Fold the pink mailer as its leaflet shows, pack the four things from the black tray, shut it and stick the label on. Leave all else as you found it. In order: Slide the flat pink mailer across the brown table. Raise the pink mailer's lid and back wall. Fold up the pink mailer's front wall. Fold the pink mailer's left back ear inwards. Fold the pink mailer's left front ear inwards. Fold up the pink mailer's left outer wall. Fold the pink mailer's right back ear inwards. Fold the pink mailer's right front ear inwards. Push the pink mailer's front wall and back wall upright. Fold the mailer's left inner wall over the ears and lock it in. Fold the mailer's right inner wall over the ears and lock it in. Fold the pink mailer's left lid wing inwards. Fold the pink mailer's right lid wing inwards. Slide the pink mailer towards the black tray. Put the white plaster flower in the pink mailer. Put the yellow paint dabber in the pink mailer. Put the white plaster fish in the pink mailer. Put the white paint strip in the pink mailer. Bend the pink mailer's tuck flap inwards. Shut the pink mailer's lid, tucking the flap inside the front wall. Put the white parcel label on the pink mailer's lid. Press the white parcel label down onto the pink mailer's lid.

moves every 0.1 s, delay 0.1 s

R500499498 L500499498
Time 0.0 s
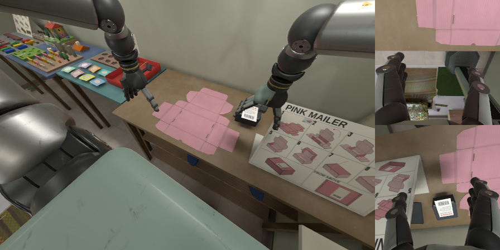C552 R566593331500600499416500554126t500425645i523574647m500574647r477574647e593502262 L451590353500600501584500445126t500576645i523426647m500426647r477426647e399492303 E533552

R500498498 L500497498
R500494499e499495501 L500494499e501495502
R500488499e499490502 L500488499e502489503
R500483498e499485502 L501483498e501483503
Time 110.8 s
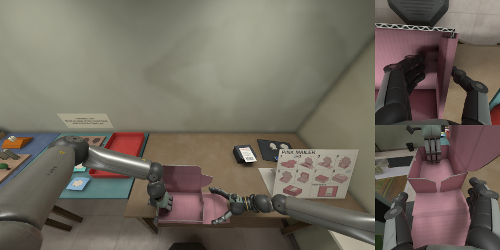C541 R533684302407537507507498600124t500428645i523570647m500570647r477570647e631594258 L464694305495600501400495504050t500534645i523466647m500466647r477466647e407579309 E500541

R511495500t500509500i500490500m500490500r500490500 Lm500490501
R511495500t500508500i500490500m500489500r500490500 Li500493501
R511495499t500506499i500490499m500489499r500490499 Lm500491501
R511495499t500506499i500490499m500489499r500490499 Li500494501
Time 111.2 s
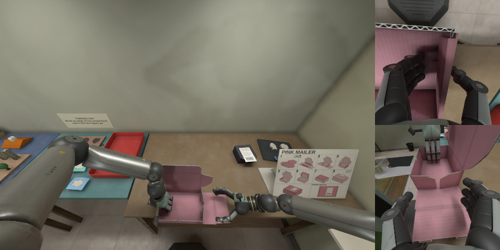C541 R538681302408537508508498600100t500439646i523557647m500557647r477557647e634590257 L464693305495600501400495504050t500534645i523466647m500466647r477466647e407579309 E500541

R511495499502499499500t500507500i500490500m500489500r500489500 Lm500492501r500491502
R510496498505497499500t500508500i500495500m500494500r500495500 L500510498
R509497495509494499500t500509500i500495500m500494500r500495500 Li500495502
R508499492516491497500t500510500i500495500m500496500r500495500 Lm500492502r500492502
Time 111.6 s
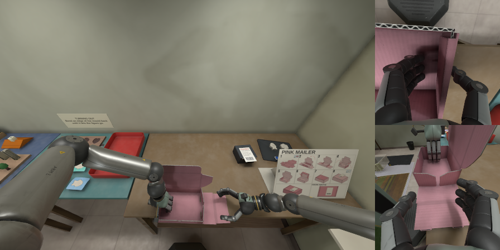C541 R544679301408538507504493600079t500447645i523546647m500544646r477546647e636586255 L464693305495600501400495504050t500534645i523466646m500466646r477466646e407579309 E500541

R507500490521488496500t500503500i500499500m500499500r500499500 Lm500493502
R505500489523486495500t500505500i500495500m500495500r500495500 Li500495501
R505500490525485495500t500499499i500499500m500499500r500499500
R506500489525485495500t500502499i500498500r500499500 Li500495501
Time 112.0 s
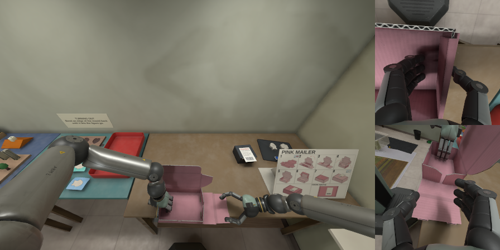C541 R547679296409542502485462591069t500453645i523542647m500540646r477541646e637583255 L464693305495600501400495504050t500534645i523467647m500466647r477467647e407579309 E500541

R505500489524486495500t500501500r500499500 Lm500493502
R506500488525486495500t500512500i500494500m500495500r500494500
R505500488525485495500t500502500i500499500m500501500r500500501 Lm500494502
R505500489525485495500t500502500i500501500r500501500 Lr500492502
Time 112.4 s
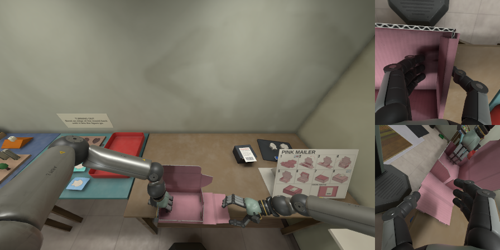C541 R549680292412547500466436569066t500456645i523540647m500540646r477540647e638580254 L464693305495600501400495504050t500534645i523467647m500466647r477467647e407579309 E500541

R505500489525486495500 Li500496502
R505500488524486495500t500499500 Li500496502
R506500488524485495500 Li500496501
R505500489525485496500
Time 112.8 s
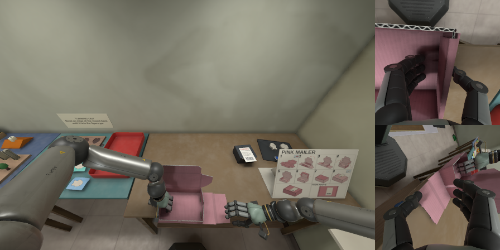C541 R552680287416554501449420532065t500458645i523540647m500541646r477540647e640576251 L464693305495600501400495504049t500534645i523467647m500467647r477468647e406579309 E500541

R504500491519489497500
R501500495508495498500
hold
Lm500494501
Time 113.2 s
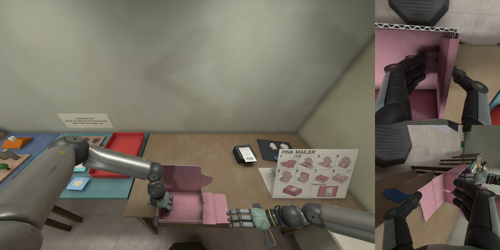C541 R554680284418557502443418502065t500458645i523541647m500541646r477540647e641574249 L464693306495600501400495504049t500534645i523467647m500467647r477468647e407579309 E500541

R499500501500500500500
R499510502e497505509
R498529506 Lr500491501
R493536508
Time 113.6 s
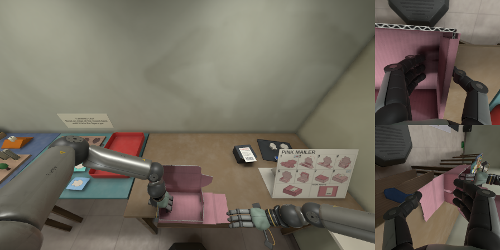C541 R554684284418557502443418501065t500458645i523541647m500541646r477540647e640577253 L464693306495600501400495504049t500534645i523467647m500467647r477468647e407579309 E500541

R486527506
R482513504500500499500
R478502503
R478492502500500496500 Lm500495502r500490502
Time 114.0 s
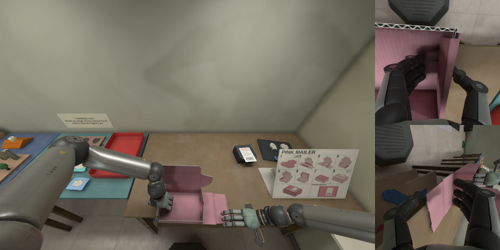C541 R549694286418557502443418501065t500458645i523541647m500541646r477540647e636584256 L464693305495600500400495504049t500534645i523467646m500467646r477468646e406579309 E500541

R479481502500500491500
R481473503500500485500
R479468503499500481500
R477467503499500477500
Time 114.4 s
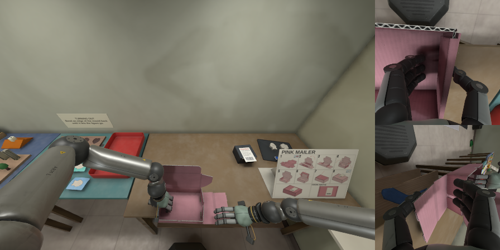C541 R539685288429570501430429502066t500457645i523541647m500541646r477540647e637580259 L464693305495600501400495504049t500534645i523467646m500467646r477468646e407579309 E500541

R473469503499499476500
R469472505499499475500t500501500
R466477506499500476500
R463481507500500478500t500502500
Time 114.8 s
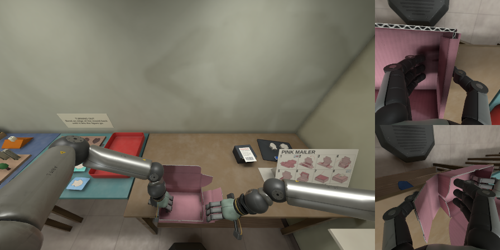C541 R530675289453588500412453502067t500456645i523541647m500541646r477540647e631582272 L464693306495600501400495504049t500534645i523467646m500467646r477468646e407579309 E500541

R461485507500500481500
R461488506500500484500e417497567
R462493504500500488500e422488552
R463498502500500493500t500503500e438491534
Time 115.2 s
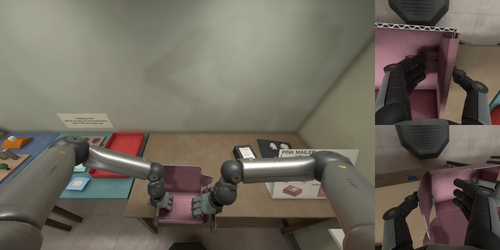C541 R515668291479598500402479502067t500456645i523541647m500541646r477540647e601585302 L464694305496600501400496504049t500534645i523467646m500467646r477468646e407579309 E500541

R466504500500500498500e457501517 Lr500490502
R471509500500500502500 Lm500496502
R476515500500500505500
R483516500500500507500t500506500
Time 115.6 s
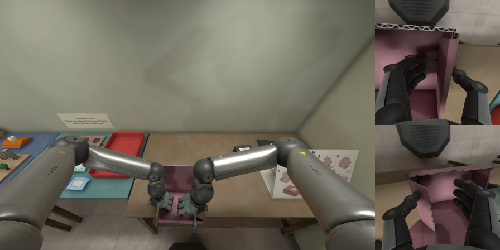C541 R501670292484599501401484502069t500455645i523541647m500541646r477540647e581584311 L464694305496600501400496504049t500534645i523467647m500467647r477467646e407579309 E500541

R490513499500500507500 Li500497501
R502501500500500507500t500506500
R515486501500500506500 Lm500497502
R529478502500500508500
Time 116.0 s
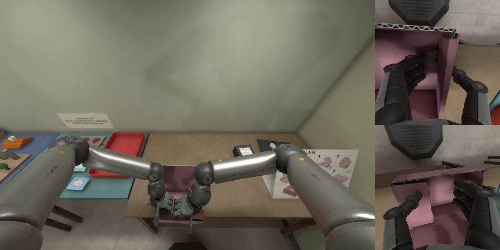C541 R498673292474597501403474502063t500460645i523541647m500541646r477540647e590587307 L465694305496600501400496504050t500534645i523467647m500466647r477467647e407579309 E500541

R542481503500500511500t500501500
R548488504500500515500t500499500
R547496504500500518500t500498500
R545501504500500519500
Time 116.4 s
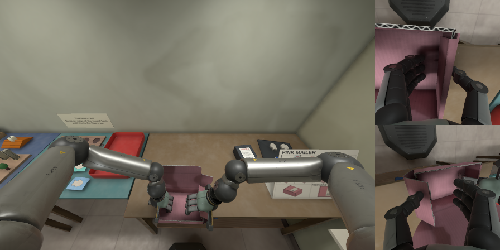C541 R512666293460592501408460502062t500461645i523541647m500541646r477540647e614583293 L465694305496600501400496504049t500534645i523467647m500467647r477467647e407579308 E500541

R548503505500499522500t500497500 Li500497501
R552504507501500524500
R555504508501500525500
R553504508501500524500
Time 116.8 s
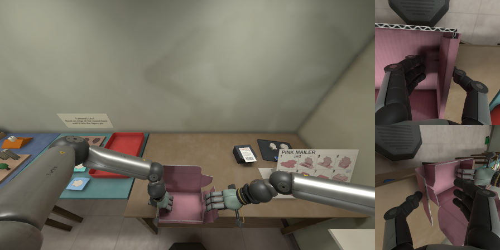C541 R536667297430572501428430502065t500459645i523541647m500541646r477541647e639573257 L464694305496600501400496504049t500534645i523468647m500467647r477468647e407579309 E500541

R534502505501500516500
R511500501 Lm500497501
hold
Lr500489502
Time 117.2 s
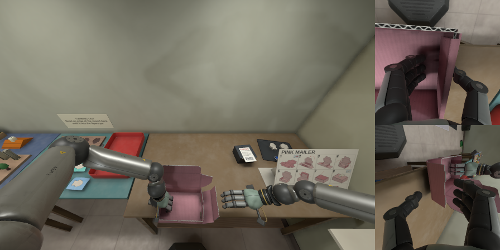C541 R548667299418557502443418501065t500458645i523541647m500541646r477541647e641571253 L464694305495600501400495504048t500534645i523468647m500468647r477468647e406579309 E500541

Li500496501
hold
R500505500500500498500t500503500i500497500m500497500r500497500
R501515502500500492500t500507500i500493500m500493500r500493500e497503510
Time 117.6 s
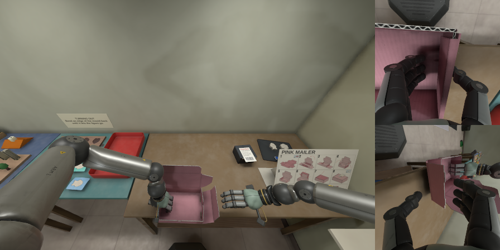C541 R548667299418558502442418501065t500458645i523541647m500541646r477540647e641572253 L464694305495600501400495504049t500534645i523468647m500467647r477468647e407579309 E500541

R501523503499500488500t500510500i500490500m500490500r500490500e495506514
R502525504499501487500t500507500i500494500m500494500r500494500e494508514
R502527503500501486500t500507499m500497500
R501526503500500487500t500501500i500499500r500499500
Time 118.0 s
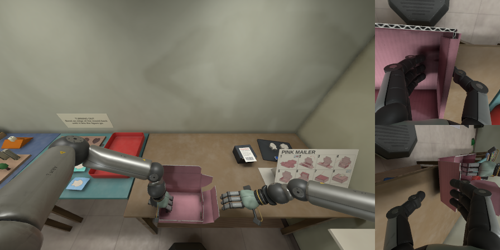C541 R549676300427569501431427502050t500466645i523533647m500533646r477532647e639574257 L464694305496600501400495504049t500534645i523468647m500467647r477468647e407579309 E500541

R496523502500500489500t500503500i500496500m500496500r500496500
R488519502500501492500
R481513501500501497500t500506499 Lr500489501
R475503501500500504500t500517496i500492498m500492499r500492498
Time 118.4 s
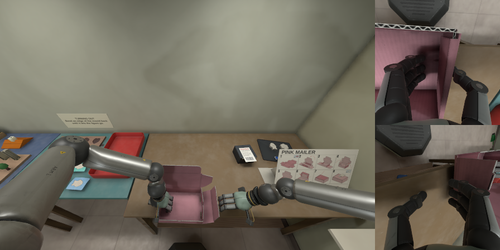C541 R547687301439579502421439502044t500469645i523530647m500530646r477530647e635579264 L464694305495600501400495504049t500534645i523468647m500467647r477468647e407579309 E500541

R471493502500500510500t500501500i500499500m500498500r500499500 Li500496501
R470487501501500514500t500496501 Lr500489502
R471485501501500515500
R473487500501500514500 Lm500497502
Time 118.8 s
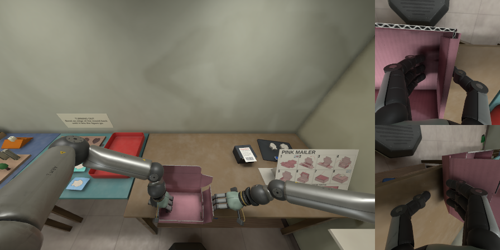C541 R535685301430571502429430502034t500475644i523526646m500526646r477527646e633584266 L464694305496600501400495504049t500534645i523467646m500467646r477467646e407579309 E500541

R475489500500500511500i500502500
R476490501500500508500e494506507
R477491501500500503500i500503500
R480493501500500496500i500502501
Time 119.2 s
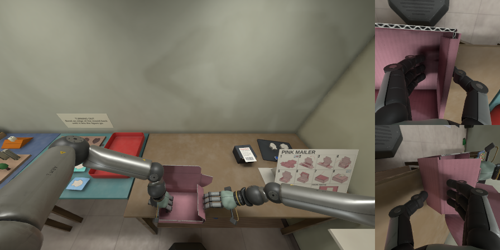C541 R523679302418558502442418502039t500471645i523527646m500527646r477527646e630587268 L464694305495600501400495504049t500534645i523467646m500467646r477467646e407579309 E500541

R483496500500500488500r500501500
R486499500499500479500i500500501
R489501500499500473500
R491504500499500471500
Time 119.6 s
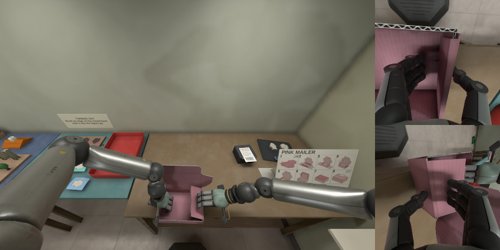C541 R517678302430571502429430503039t500471645i523528647m500527646r477528647e627588274 L464694305495600501400495504049t500534645i523467646m500467646r477467646e407579309 E500541

R491506500499500470500i500500499e456502552
R492508501499500469500e441502558
R494507502500500475500e443501547
R496504502500500486500 Lr500488502
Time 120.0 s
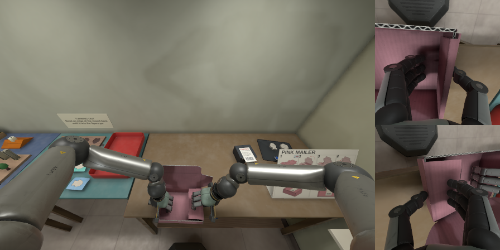C541 R514681302466594500406466503039t500470645i523528646m500527646r477528646e610588294 L464694305495600501400495504049t500534645i523467646m500467646r477467646e407579309 E500541

Rm500501500
Lr500489502
Rt500505499i500499500m500498500r500498500
R501502500500500498500t500512497i500495499m500494499r500493499 Lm500498501
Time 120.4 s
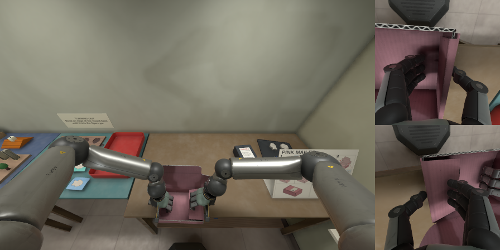C541 R514682302477597500403477503041t500469645i523528646m500528646r477529647e601588300 L464693305496600501400496504049t500534645i523467647m500467647r477467647e407579309 E500541

R500503500500500495500t500521494i500490498m500489498r500488497
R498504500500500492500t500525491i500487497m500486497r500486496
R496504500500501491500t500519493i500492499m500491498r500491498
R495504500499501492500t500516495m500493499
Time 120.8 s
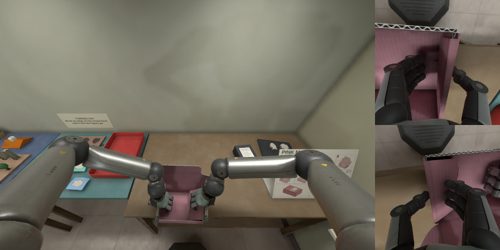C541 R515683302484599500401484503026t500477643i523521645m500521645r477521645e596588303 L464693305495600501400495504049t500534645i523467647m500467647r477467647e407579309 E500541

R494505500499500492500t500508498i500500501m500499500r500500501e472498513
R493506500500500492500t500504500i500503501m500502501r500503502e470496514
R493509500500500493500t500501501i500504501m500503501r500504502e471497512
R494513500499500494500t500501501i500504501m500503501e474499509
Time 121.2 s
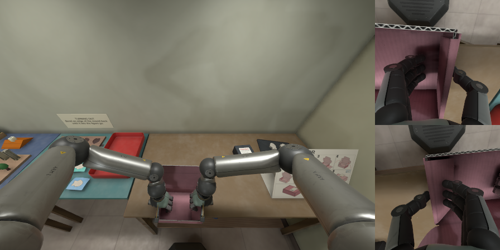C541 R514685302496600500400496503023t500478643i523519645m500518645r477519645e585587309 L464694305495600501400495504049t500534645i523468646m500467646r477468647e407579309 E500541

R495516500499500495500t500501500i500503501m500502501e477501506 Li500496502m500498502
R496516499500500495500t500501500i500503501m500502501r500502500e478502505
R497516499500501495500m500503501r500503501e479504503
R498514499t500502500e484503502
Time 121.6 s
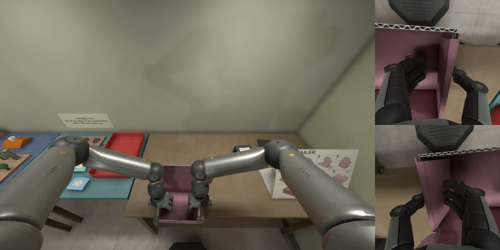C541 R514689302505600500400505503031t500473644i523522646m500521646r477521646e576586312 L464693305496600501400496504049t500534645i523467647m500467647r477467647e407579309 E500541

R499509499500500499500i500501500 Li500496501m500498501
hold
R499502499499500500500
Rt500504499
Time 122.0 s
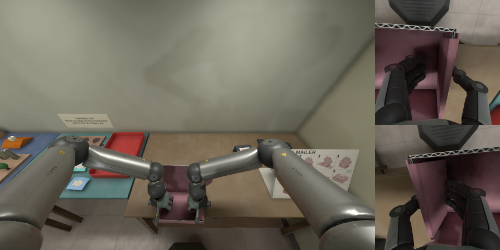C541 R514692302509600500400509503034t500472645i523524646m500523646r477524647e572587312 L465693305496600501400496504049t500534645i523467647m500467647r477467647e407579309 E500541

Rr500500499
R500502499t500510498i500497500m500497500r500497499
R501502499500500502500t500519494i500492498m500492498r500492498
R501502499500500503500t500528489i500487496m500487496r500487496 Lm500499501
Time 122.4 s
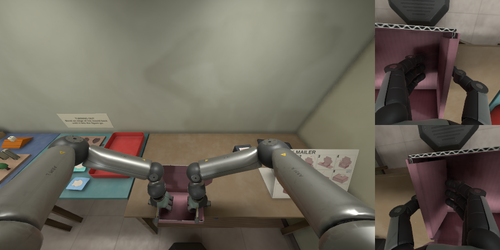C541 R514692302509600500400509503032t500473644i523523646m500522646r477523646e573587312 L465693305496600501400496504049t500534645i523467647m500467647r477467647e407579309 E500541

R501501499500500503500t500527489m500488496
R499500499500500504500t500525490i500490497m500489497r500489497
R498499499500501504500m500489497 Lr500490502
R498499499500500503500 Li500496501
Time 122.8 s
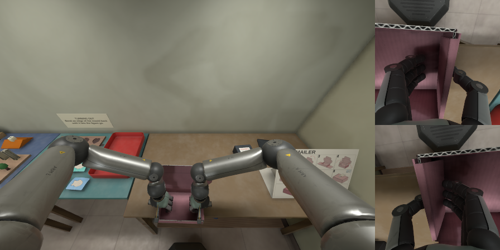C541 R515693302505600500400505503018t500481642i523517645m500517645r477517645e576587311 L464693305496600501400496504049t500534645i523468647m500467647r477467647e406579309 E500541

R497499499500500504500t500522491i500492498m500490497r500491497 Lr500489501
R496498499500500504500i500493498m500491497r500491497
R497498499500500504500t500520491i500493498m500491497
R496498500500500504500m500491497r500492498 Li500495501
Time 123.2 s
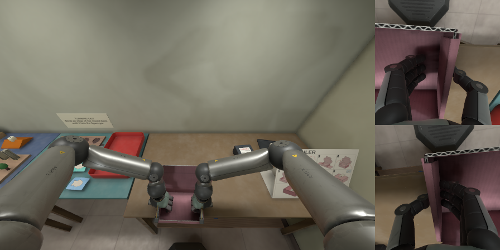C541 R517693302502600500400502503007t500487641i523511644m500511644r477511644e580586310 L464693305495600501400495504048t500534645i523468647m500468647r477467646e406579309 E500541

R498498500500500503500t500518492i500493499m500491497r500492498 L498510497m500496501r500491502
R499498499500500503500i500493498 Li500494501m500495501
R500498499500500503500t500518491i500492498m500490496r500491497 Lr500494502
R500498499500500503500t500519490i500491497m500489495r500490496 Lm500494501r500495502
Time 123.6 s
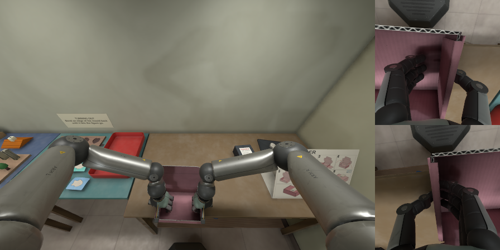C541 R517692302497600500400497503004t500489642i523511645m500510645r477510645e584586309 L464693305496600501400496504047t500534645i523468646m500469647r477464646e407579308 E500541

Rm500488495r500489496 Lr500496502
Lm500494501
Li500494501m500493501r500497502
Lr500498502
R500499499t500517492i500492497m500489496r500490496 Lr500499502
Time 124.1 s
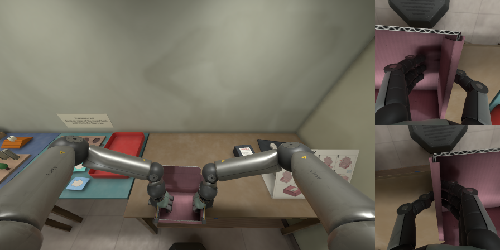C541 R517692302495600500400495503004t500489642i523510645m500510645r477510645e587586308 L464693305496600501400496504047t500534645i523468646m500469646r477464646e407579308 E500541

R500501499t500516493i500493498m500490496r500491497 Lm500492501
R500503499t500515493r500492497 Lr500500502
R500505499t500514494i500494498m500491496 Lm500492501r500501502
R500507499
R501509499t500513494r500493497 Lr500502502
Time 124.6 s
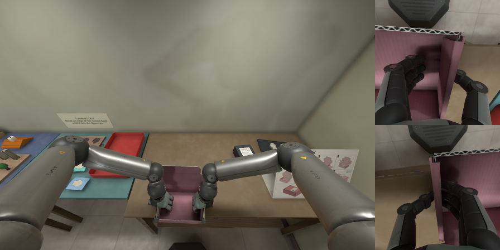C541 R517693302494600501400494503004t500489642i523511645m500510645r477510645e587587308 L464693305496600501400496504048t500534645i523468646m500468646r477464646e407579309 E500541

R501510499m500493497 Li500493501
R501512499 Lm500493501r500503502
R501512499t500512495m500494498r500494498
R501512499 Lr500503502
